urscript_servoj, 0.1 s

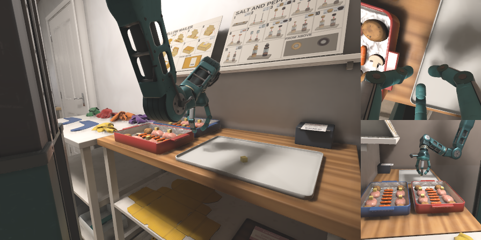R joints -27 11 108 40 -98 122, 380 239 90, 2 5 -100, 13 -99 -5, 30, tips 0 -24 152, 20 12 153, -20 12 153. Torso joints 777. Base. Camera -15 -389 270, 45 87 -19, 88 -46 -5
servoj([-0.4776, 0.1856, 1.8852, 0.6931, -1.7082, 2.1367])
rq_move(203)
set_thumb([0.000, -0.024, 0.152])
set_index([0.020, 0.012, 0.153])
set_middle([-0.020, 0.012, 0.153])
set_torso([0.777])
set_base([0.000, 0.000, 0.0000])

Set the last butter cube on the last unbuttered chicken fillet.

servoj([-0.2971, 0.1449, 1.9118, 0.7204, -1.7805, 2.0377])
set_thumb([0.000, -0.023, 0.152])
set_base([0.000, 0.000, -0.0001])
